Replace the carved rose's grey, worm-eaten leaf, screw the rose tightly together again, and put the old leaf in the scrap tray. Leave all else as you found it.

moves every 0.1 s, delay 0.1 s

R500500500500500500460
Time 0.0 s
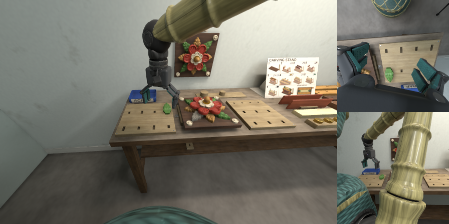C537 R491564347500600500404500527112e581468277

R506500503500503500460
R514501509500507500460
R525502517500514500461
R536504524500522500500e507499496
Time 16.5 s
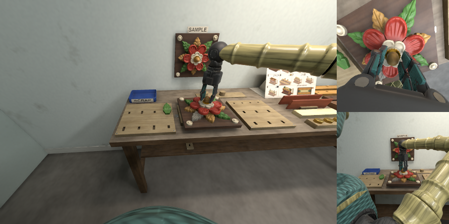C537 R554580388500600500577500436040e634520299

R499499500500553500500e492482493
R499499499500553500500
R500500500500553500500e490481493
R500499500500554500500
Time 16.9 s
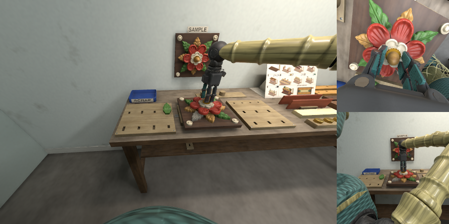C537 R554580388500600500508500400040e630512297

R499499500500555500500e487479493
R499499500500555500500
R500500500500555500500e484478493
R500499500500555500500
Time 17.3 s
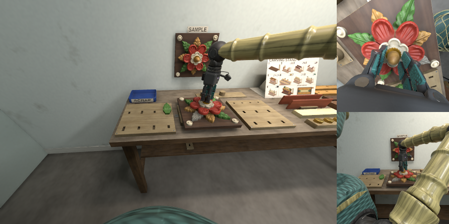C537 R554579388500600500440500420040e625502294

R499499499500555499500e480477492
R499499499500555499500
R499500500500555500500e476477492
R500499500501555500500
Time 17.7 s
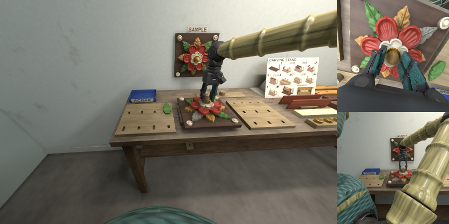C537 R554580388500600500400500501040e616492290

R500499500500555500500e472477492
R499499499500555500500
R499500500500554500500e467479494
R499499500500554499500
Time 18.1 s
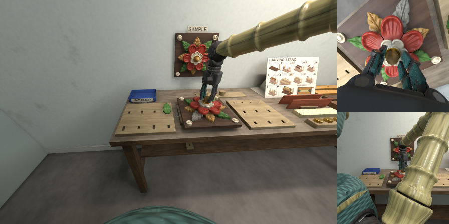C537 R554579388499600500426500568040e603482287

R499499500500555499500e462481494
R499500500500555500500
R500500500500543500500
R500499500500520500500
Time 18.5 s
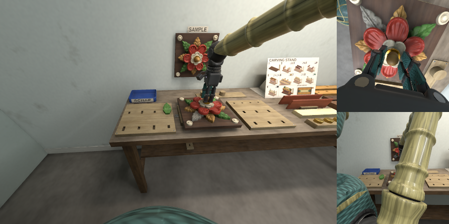C537 R554580388500600500511500599040e587474284

hold
R501500499500500500500
hold
hold
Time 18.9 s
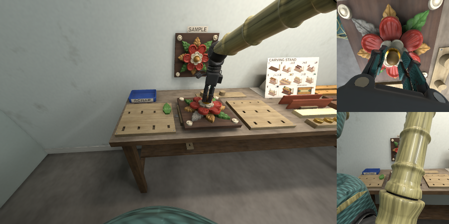C537 R554579388499600500529500596040e582472284

hold
R500500501500487500478e512504501
R500500500500472500500
R501500500500459500500e533513504
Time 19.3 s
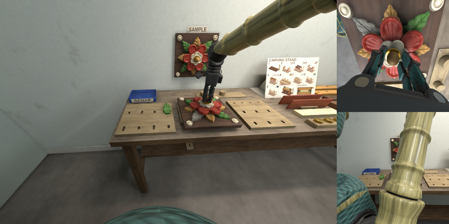C537 R554579388500600500521500598034e584473284

R501500500500450500500
R501500500500445500500e540521506
R501500501500445501500
R501500501500445501500e537524508
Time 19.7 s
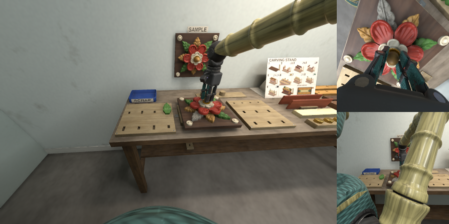C537 R554579388501600500453500588029e599479286

R501501502500444500500
R501501502500444500500e531525508
R501501502500445501500
R501501502500445501500e527526508
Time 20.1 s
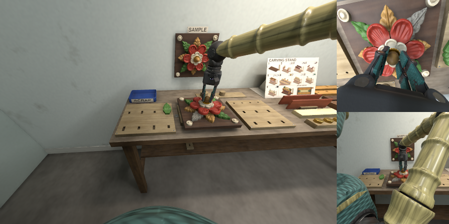C537 R554579388501600500403501524029e613489289

R500501502500445501500e525527508
R500501502500444501500
R500501502501444501500e520525508
R500501502501445501500e520525508
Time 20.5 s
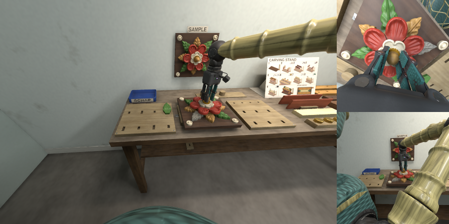C537 R554579388500600499417500444029e622500293

R500501502500445501500e517525508
R500501502500444500500
R500501501500444500500e513523507
R500501501500446500500
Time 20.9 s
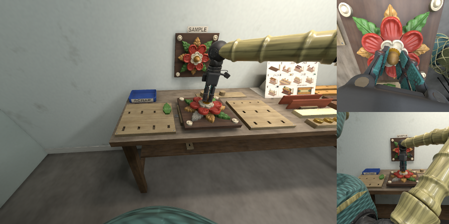C537 R554579388500600500475500403029e629509296

R500501501500447501500e511521507
R500501501500447501500
R500501501500447500500e509521506
R500501500500447500500
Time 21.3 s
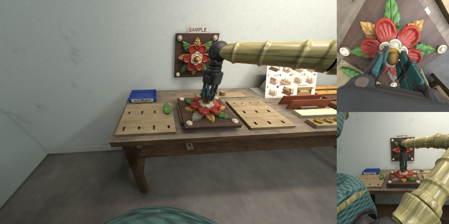C537 R554579388500600500554500416029e634518299

R500501500500447500500e507519506
R500501500500447500500
R501501500500447500500e506518506
R501501500500447500500
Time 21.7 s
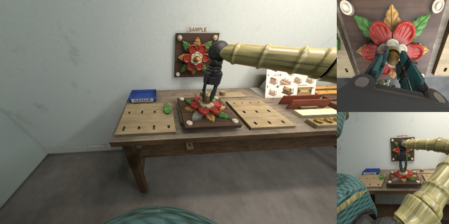C537 R554579388500600500599500489029e637526301

R501501500499447500500e504517506
R501501500499459500500
R501501500500480500500
hold
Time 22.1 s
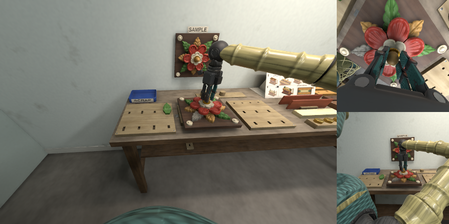C537 R554579388500600500584500554029e639532303

hold
R500500500500500500500
hold
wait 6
R500500500500502500511
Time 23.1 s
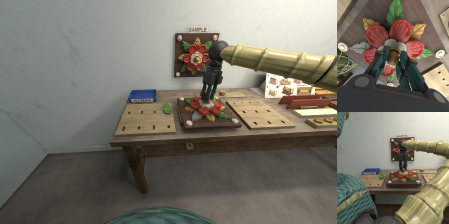C537 R553579388499600501578500562029e639532303

R501501500499513499500
R501501500499527499500
R500500500500540500500e498490496
R499499500501548500500
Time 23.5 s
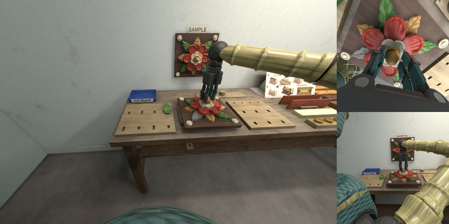C537 R554579388500600500593500538040e638530303

R500500500500552500500e496486495
R499499499500553500500
R500500500500552500500e495484495
R500499500500552500500
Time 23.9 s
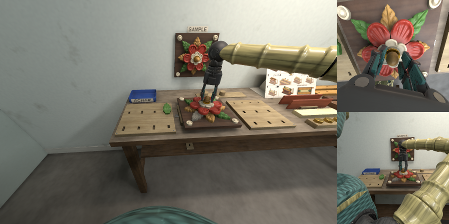C537 R554579388500600500592500462040e636524300

R500500500500553500500e493483494
R499499499500553500500
R499499500500552500500e492482494
R499499500501552500500
